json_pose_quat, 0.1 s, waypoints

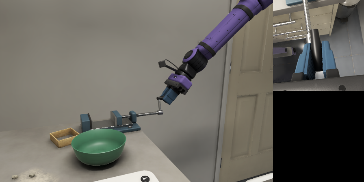R 767 199 992, 1 65 -76, 100 0 1, 15. Camera 129 556 1176, 92 -34 -21, -34 -94 0
{"arm": {"position": [0.767, 0.199, 0.992], "rotation": [0.240, -0.664, -0.664, -0.246], "gripper": 0.015}}

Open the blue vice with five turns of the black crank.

{"arm": {"position": [0.749, 0.199, 0.991], "rotation": [0.243, -0.666, -0.663, -0.240], "gripper": 0.010}}
